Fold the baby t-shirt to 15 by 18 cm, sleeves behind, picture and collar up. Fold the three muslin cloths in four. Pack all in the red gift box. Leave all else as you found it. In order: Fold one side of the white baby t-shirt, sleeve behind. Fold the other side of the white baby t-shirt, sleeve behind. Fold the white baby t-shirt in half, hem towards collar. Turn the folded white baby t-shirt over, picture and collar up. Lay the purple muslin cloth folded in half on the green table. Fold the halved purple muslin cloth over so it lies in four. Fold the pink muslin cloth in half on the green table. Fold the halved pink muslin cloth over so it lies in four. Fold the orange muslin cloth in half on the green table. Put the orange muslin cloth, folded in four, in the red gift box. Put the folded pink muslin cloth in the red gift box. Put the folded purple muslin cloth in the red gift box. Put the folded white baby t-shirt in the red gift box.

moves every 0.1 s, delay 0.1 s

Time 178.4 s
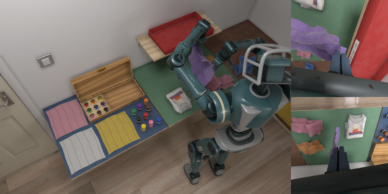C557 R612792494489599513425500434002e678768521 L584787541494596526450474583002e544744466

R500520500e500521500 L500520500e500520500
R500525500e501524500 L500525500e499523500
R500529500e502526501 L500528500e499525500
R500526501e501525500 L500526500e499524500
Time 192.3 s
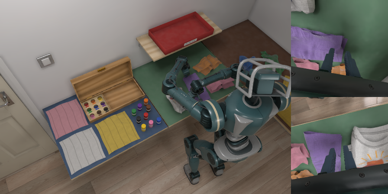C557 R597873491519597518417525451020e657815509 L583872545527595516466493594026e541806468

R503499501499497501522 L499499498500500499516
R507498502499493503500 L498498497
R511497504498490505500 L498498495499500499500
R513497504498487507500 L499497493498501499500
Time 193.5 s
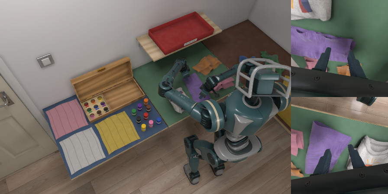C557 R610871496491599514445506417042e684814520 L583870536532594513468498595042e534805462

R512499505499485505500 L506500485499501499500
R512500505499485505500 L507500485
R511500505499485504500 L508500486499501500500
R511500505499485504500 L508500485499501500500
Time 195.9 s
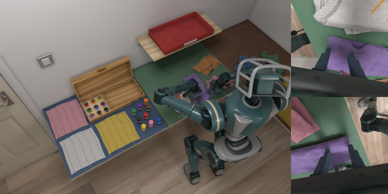C557 R625885505467594491525500403042e717816519 L604885499533594509475500597042e528810452

R499509501 L500509502
R499509501e497501500 L500509502
R500509501 L500509501
R500509500 L500509500
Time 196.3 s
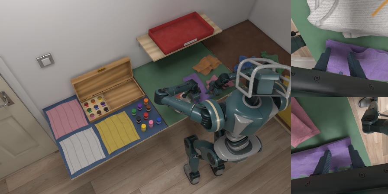C557 R624889505467594491525500403042e716818519 L603888500533594509475500597042e529812453

R500508500 L500508500
R500505500 L500505500
hold
hold
R500503500
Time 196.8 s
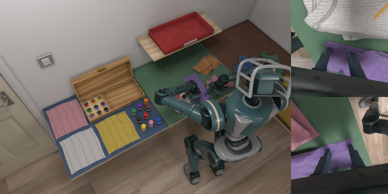C557 R624891505466594491525500403042e716819519 L604890500533594509475500597042e529813453

R500504500
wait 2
R500504502500500499490 L499505501499500500490
R499504503500500499490 L499505503499500500490
R499504504500500500490 L499505504500500500490
R500504504500500500495 L499505502499500500495
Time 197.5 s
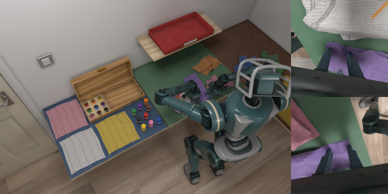C557 R624891506467594491526500403032e715819519 L603890501533594509475500597032e529813453

hold
hold
hold
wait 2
R500504503501500499490 L498505502500500500490
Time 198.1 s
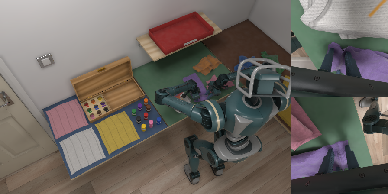C557 R624891506466594491526500403027e715819519 L603890501533594509475500597027e530813453

R500504505501500499490 L498505503500500500490
R500504505500500500490 L498505504500499500490
R500504504 L498505503499500501495
R500504503 L498505502499500501500
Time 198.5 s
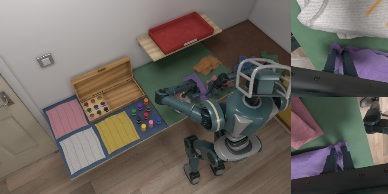C557 R624891507466594491526500403015e715819519 L603890503534594509475500597014e530813453

hold
hold
R500504503500500499493 L498505502500500500493
R500504505500500499493 L498505503500500500493
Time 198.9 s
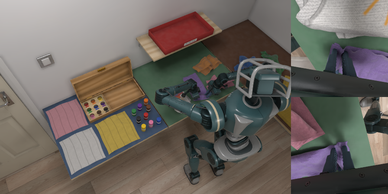C557 R624891508466594491526500403010e715819519 L603890503534594509475500597010e530813454

R500504505 L498505503
R500504505501501499495 L498505503500500501495
hold
R500504502500500500500 L498505501
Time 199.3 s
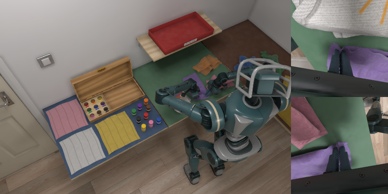C557 R623891509467594491525500403002e715819519 L603890504534594509475500597003e530813454

hold
hold
hold
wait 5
R500500503 L497501502499499500500
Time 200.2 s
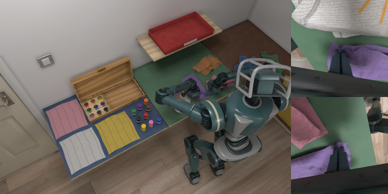C557 R623891509466594491526500403002e715819519 L603890504534594509475500597002e530813454

R499496505500499499500 L497497504
R497490507 L496492506500498501500
R496485508500499500500 L497487507
R496485510500498500500 L496486508500498500500
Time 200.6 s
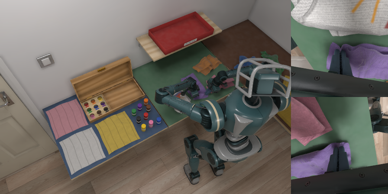C557 R622888512467594491527500404002e714817520 L602888506533594509473500596002e530813454

R496486511500498500500 L496487509
R495487511500498500500 L495488510500498500500
R494486512500498500500 L495487511500498500500
R494487513500498500500 L495487511499498500500
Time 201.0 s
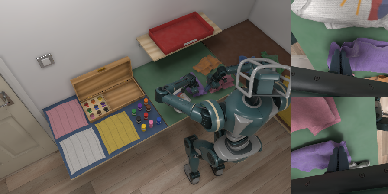C557 R620882516467594489530500405002e713814521 L600882510533594510471500596002e530810455

R494487514500498500500 L494487511499498500500
R494488514499498499500 L494487512499497500500
R493489514499497499500 L493489513499497500500
R493492515499497499500 L494492513499498499500
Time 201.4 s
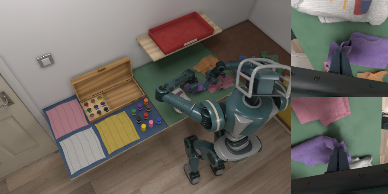C557 R618876522468594487533498406002e711812522 L597876515533594510467502594002e530808456

R493495515499498500500 L493494513499498499500e502495504
R492498515498498500500 L493498513498497500500
R492500516498497499500 L493501514498497500500
R492503516498497499500 L493503514498497499500
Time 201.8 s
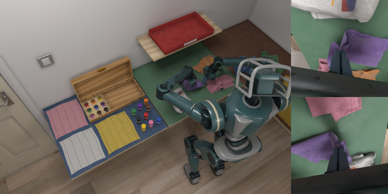C557 R615874528469594483536496407002e706811522 L595874521533594509464504593002e531806458

R492505517498497499500e484500500 L493504514498497499500
R492506517498497499500 L493505514498497499500
R492506517498497499500 L493506514497497499500
R492507515498498498500 L492507514497497499500
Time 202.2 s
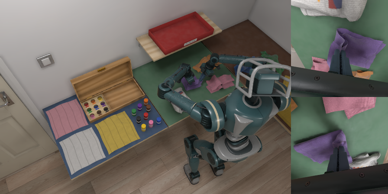C557 R611876535471593479541492409002e699812522 L592876527534594507460508591002e534807461

R492507515498499498500 L493508513498498499500
R493509514498499499500 L493509512498498499500
R493511514497499499500 L494511512497499499500
R494513513497499498500 L494512512497499499500
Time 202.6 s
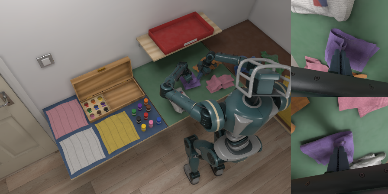C557 R608879541474593475542487410002e690814521 L589880532536593504458512590002e538810464

R494513512498499498500 L494513511497499498500
R495511509499500499500 L495511508
R497509506499500499500 L497508505499500499500
R499505503 L498504503499500500500
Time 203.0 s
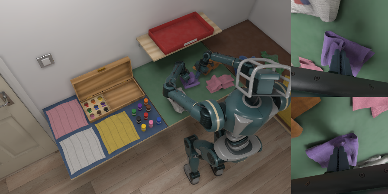C557 R606884546476593471543483411002e680816518 L587884537538592501457517589002e543814467

hold
hold
hold
hold
R498500505502500501500 L498501504502501501500
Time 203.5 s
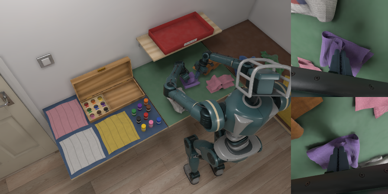C557 R606885546476593471543483411002e678817518 L586885537538592500457517589002e544815468

R496500509504501502500 L496501508504501502500
R495501510505501503500 L495501511505501503500
R496501509505501503500 L495501510505501503500
R498501505 L497501506
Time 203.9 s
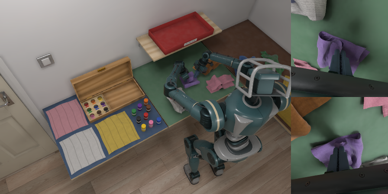C557 R604885549474593475542488410002e677817518 L585886540536593504458512590002e544815468

R499500502
hold
hold
hold
R500500500500500500528 L500500500500500500528
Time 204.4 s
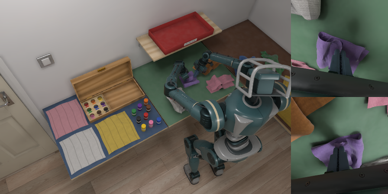C557 R604886550472593478542491410002e678817518 L584886541535594506458509590002e545815469

hold
hold
hold
hold
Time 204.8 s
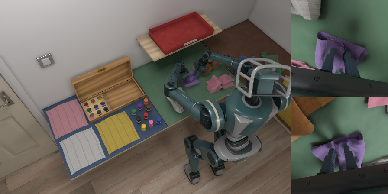C557 R604886550472593478542491410027e678817518 L584886541535594506458509590028e545815469

hold
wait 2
R499503503502500501500 L498502503503500501500
R497505506505500502500 L497505507505500502500e499498500
R496505510507500503500 L496506510507500503500
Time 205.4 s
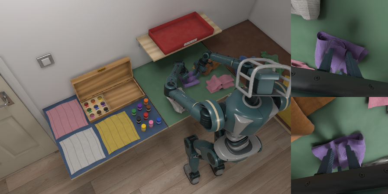C557 R604886551472594479542492410030e678817518 L584886542534594508458508591030e544815469

R494504512508500504500 L495503513508500504500
R492502515509500504500 L492501515509500504500
R491500516509500504500 L492500517509500504500
R492500515508500505500e499497501 L492500516509500504500
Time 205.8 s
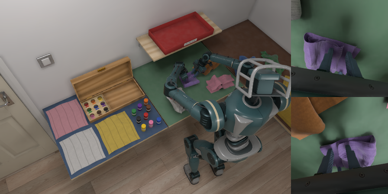C557 R602888555468594488542503409030e678818518 L582888546530594517458497591030e544814469

R493500513508500505500 L493500513508500504500
R496497511508500504500 L494498510508500504500
R497493508508500504500 L495493507508500504500
R498487505507500504500 L496487505507500504500
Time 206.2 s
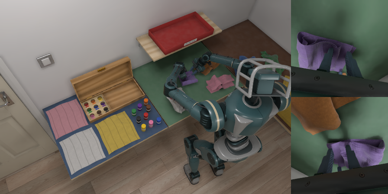C557 R599887562461592501542518411030e679817518 L579887553524592530459482589030e544814468

R499483503507500503500 L496483503507500503500
R500484503505500502500 L497485501505500502500
R500488501503500502500 L498489500504500502500
R500494500 L500494500
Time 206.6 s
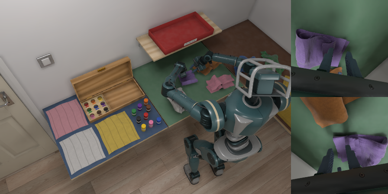C557 R598881564458590510541529413030e685814520 L577881554520590539460471587030e540811466

hold
hold
hold
R505497496500504501515 L502497495500496499515e496493498
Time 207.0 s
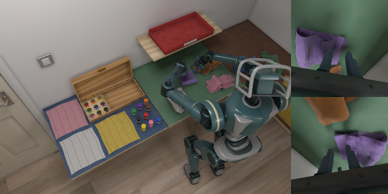C557 R598880564457589511540530414030e686814521 L577880554519589541460469586030e539810466

R512493490499508501500 L505493488500492498500
R519488485497511502500 L509488481500487497500
R522486481496514502500 L511486478500484497500
R524487481495515502500e532485504 L511486478500483497500
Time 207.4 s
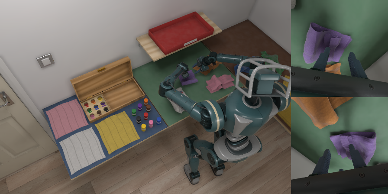C557 R603877560456589514531530410045e694811522 L579877550517589543450470582045e536806463

R523488482495516502500e529487502 L511488478499483496500
R522491485495516501500 L512491480498483496500
R521494487495515500500 L511495482498483497500
R520497489496515499500 L510497484498483498500
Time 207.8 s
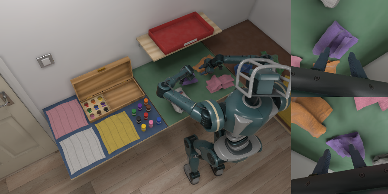C557 R614871552458589520505524403045e707806523 L585871540509589545428475565045e532804460

R520499490496516499500 L510499485497483498500
R519500492496516499500 L511500486496483497500
R519500492495516499500 L511501487496483497500
R519500492495515498500 L511501487497483498500
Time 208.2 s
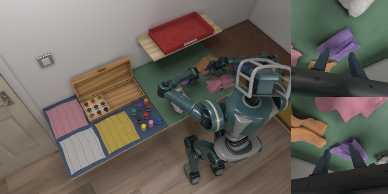C557 R622871548464590524483519403045e714805522 L589871533501591542413480546045e533804461

R520500493495515498500e511497498 L512500488497484498500
R519500493495515498500e511497498 L512499489496484497500
R519501494495516498500e510498498 L512500489496483496500
R518501495495516498500e510498498 L513501490496483497500
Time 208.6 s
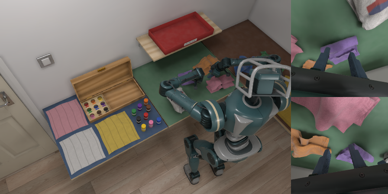C557 R630871545472593524461513409045e719804521 L594871528495593537404486524045e536806464

R519500496495516498500e509497498 L512500491496483497500
R519500496495515498500 L513500492496483496500
R518500496495515498500 L513500493496484496500e510501509
R517500497494516498500 L513500494496484496500
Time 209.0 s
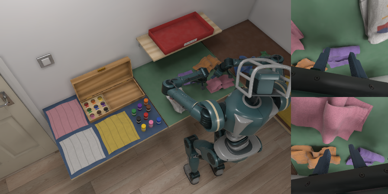C557 R638871543480595524441508419045e723804520 L599871524492595530400492500045e541808467

R517500499494516498500 L513499495495483496500
R517501501494515498500 L512500496495483496500
R517501501494515498500 L513500497496484496500
R516500502494516498500 L513500499496484496500
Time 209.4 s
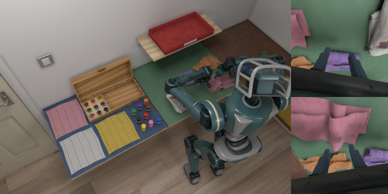C557 R646871543487597519424503435045e726804519 L605871522491597521403496475045e545809471

R515500503494515498500 L512500500495484496500
R511500504495512499500 L510500500496487496500
R508500503497508499500 L507500500498491497500
R504500501498504499500 L504500500499495498500
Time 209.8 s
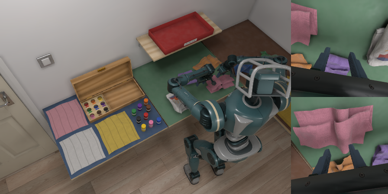C557 R651871544492599513413500451045e728804518 L609871522493599513410500456045e550811474

hold
R500500500500500500500
R500500500
B501500499
B506495489
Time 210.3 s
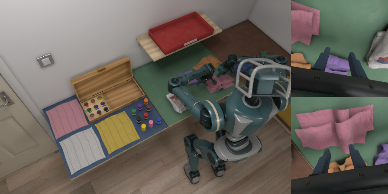C557 R652871544493599512412500453045e728804518 L610871522494599512412500453045e551812474

B516487472
B525480457
B527478453
B523482460
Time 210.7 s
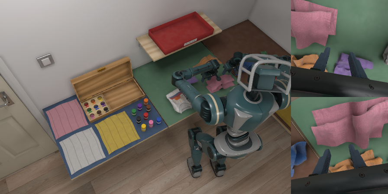C557 R667871552494599513408500461045e738804519 L623871534495599513408501461045e558812488

B513490476
hold
hold
hold
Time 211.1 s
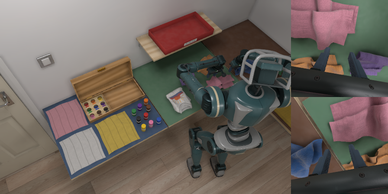C557 R677871557495599513406500467045e749804520 L632871541496599513406500467045e567812503

hold
hold
hold
R500500494
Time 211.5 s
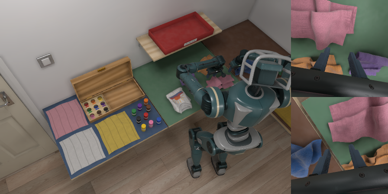C557 R677871556495599513406500467045e749804520 L632871541496599513406500467045e566812502

R500501487501499500500
R500503480502499501500
R500505476502499501500
R499507475502499501500
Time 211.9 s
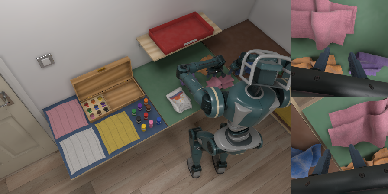C557 R677872550494599515406500466045e750804518 L632871541496599513406501467045e566812502

R499508477502499501500
R499509479502499501500
R499511480503499501500
R498515482503498501500
